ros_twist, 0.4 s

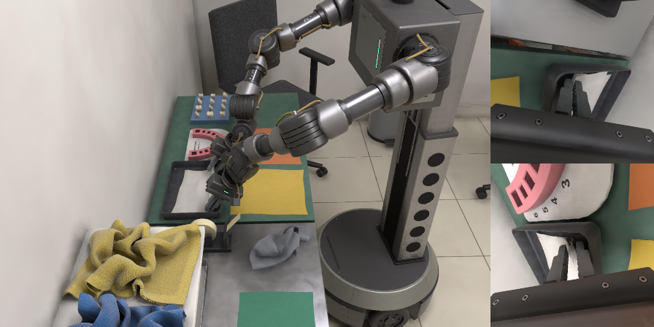R 650 -15 25, 57 -9 -82, -81 12 -58, 15. L 679 178 25, 56 -9 -82, 81 -12 57, 4. Base. Camera 673 1298 1096, -8 -77 -63, -99 14 -5

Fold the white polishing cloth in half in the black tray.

right_twist: {linear: {x: 0.003, y: -0.001, z: 0.009}, angular: {x: 0.00, y: 0.00, z: 0.00}}
right_gripper: {position: 0.022}
left_twist: {linear: {x: 0.004, y: 0.001, z: 0.010}, angular: {x: 0.00, y: 0.00, z: 0.00}}
left_gripper: {position: 0.022}
cmd_vel: {linear: {x: 0.000, y: 0.000}, angular: {z: 0.000}}
